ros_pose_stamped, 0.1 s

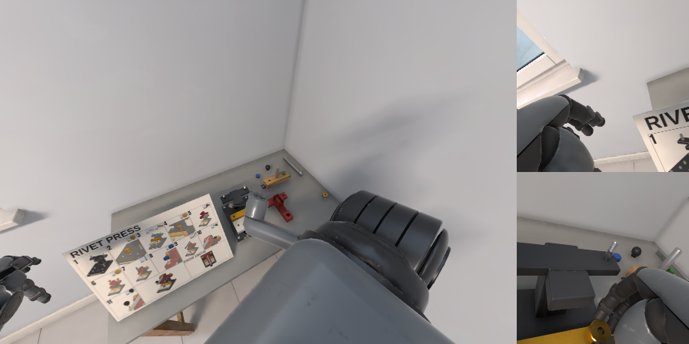R 445 -334 842, 16 11 -98, 56 -83 0, 18, tips 15 31 123, 25 67 124, 6 64 123, -13 40 61. L 556 266 1058, 1 -1 -100, -98 -18 0, 96, tips 17 13 122, 29 -106 123, 6 -107 125, -18 -107 121. Base. Head -44 47. Camera 106 -57 1546, 49 -48 -73, -70 -71 0
right_pose: {position: {x: 0.4447, y: -0.3343, z: 0.8423}, orientation: {x: -0.951, y: -0.294, z: -0.094, w: 0.028}}
right_gripper: {position: 0.0180}
right_thumb: {thumb_x: 0.0150, thumb_y: 0.0310, thumb_z: 0.1227}
right_index: {index_x: 0.0253, index_y: 0.0669, index_z: 0.1243}
right_middle: {middle_x: 0.0056, middle_y: 0.0640, middle_z: 0.1230}
right_ring: {ring_x: -0.0132, ring_y: 0.0404, ring_z: 0.0615}
left_pose: {position: {x: 0.5559, y: 0.2661, z: 1.0578}, orientation: {x: 0.769, y: -0.640, z: 0.007, w: 0.003}}
left_gripper: {position: 0.0960}
left_thumb: {thumb_x: 0.0169, thumb_y: 0.0127, thumb_z: 0.1219}
left_index: {index_x: 0.0291, index_y: -0.1060, index_z: 0.1235}
left_middle: {middle_x: 0.0056, middle_y: -0.1070, middle_z: 0.1246}
left_ring: {ring_x: -0.0180, ring_y: -0.1070, ring_z: 0.1210}
base: {forward: 0.0000, left: 0.0000, turn_left: 0.000}
head: {pan: -0.774, tilt: 0.814}

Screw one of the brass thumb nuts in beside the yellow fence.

right_pose: {position: {x: 0.4466, y: -0.3342, z: 0.8430}, orientation: {x: -0.991, y: -0.090, z: -0.098, w: 0.007}}
right_gripper: {position: 0.0032}
right_thumb: {thumb_x: 0.0190, thumb_y: 0.0490, thumb_z: 0.1177}
right_index: {index_x: 0.0243, index_y: 0.0578, index_z: 0.1223}
right_middle: {middle_x: 0.0056, middle_y: 0.0570, middle_z: 0.1210}
right_ring: {ring_x: -0.0132, ring_y: 0.0404, ring_z: 0.0599}
left_pose: {position: {x: 0.5567, y: 0.2669, z: 1.0569}, orientation: {x: 0.769, y: -0.640, z: 0.007, w: 0.004}}
left_thumb: {thumb_x: 0.0169, thumb_y: 0.0126, thumb_z: 0.1220}
left_middle: {middle_x: 0.0056, middle_y: -0.1069, middle_z: 0.1246}
